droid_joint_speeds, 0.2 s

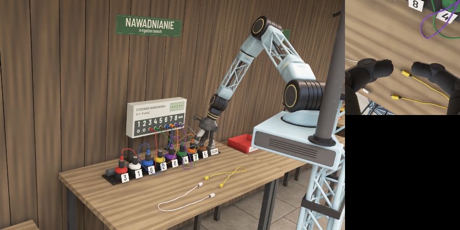R joints 47 57 22 112 12 11 39, 635 -203 181, 23 27 -94, 12 -96 -24, 26, tips 0 -26 158, 30 124 158, 0 24 160, -30 125 157. Torso joints 776. Camera -219 1374 868, 53 -80 -28, -82 -57 8

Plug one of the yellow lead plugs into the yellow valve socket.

[-0.05, 0.11, -0.18, -0.03, 0.65, 0.18, 0.74, 0.83, 0.000, 0.000, 0.000, 0.000, 0.000, 0.000, 0.000, 0.000, 0.000, 0.000, 0.000, 0.000, 0.000]
